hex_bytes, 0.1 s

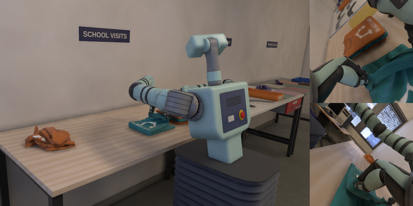R 102 452 1521, -25 95 -20, -74 -32 -59, 0, tips 11 29 105, 15 40 105, 4 42 106. L 2 452 1618, -11 97 -23, -44 -25 -86, 0, tips 13 -32 105, 22 -40 105, 4 -41 105. Base. Camera 1336, 1 24 97, 100 -5 0

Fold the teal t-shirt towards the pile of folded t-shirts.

7EF77F84A7E5803802FFF80080080080080080080080080081F7828577F47FF7F3FFF800800800800800800800800800800800800
